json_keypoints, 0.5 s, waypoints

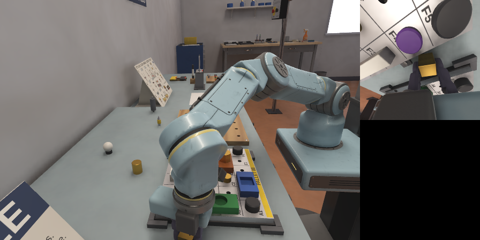R 511 536 7, 0 0 -100, 96 -27 0, 27. Base. Camera 489 820 359, 13 -92 -38, -99 -12 -5
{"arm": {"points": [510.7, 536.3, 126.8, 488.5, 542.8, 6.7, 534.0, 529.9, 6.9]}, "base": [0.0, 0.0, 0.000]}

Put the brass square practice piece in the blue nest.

{"arm": {"points": [501.1, 525.0, 181.9, 482.8, 529.9, 61.8, 520.4, 520.2, 62.0]}, "base": [0.0, -0.1, 0.000]}
